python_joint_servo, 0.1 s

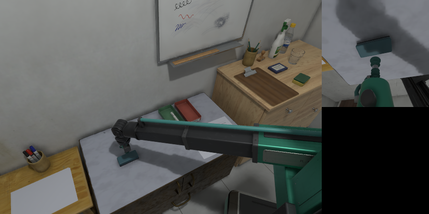R joints -87 74 211 193 0 -74 41, 102 848 624, 0 0 -100, 71 -70 1, 40. Torso joints 559. Camera -382 494 1521, 67 22 -71, 30 -95 -2
arm.servo_j([-1.511, 1.294, 0.211, 0.193, -0.004, -1.297, 0.719])
arm.gripper.move(0.040)
torso.move(0.559)

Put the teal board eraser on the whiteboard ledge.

arm.servo_j([-1.511, 1.279, 0.213, 0.195, -0.002, -1.281, 0.719])
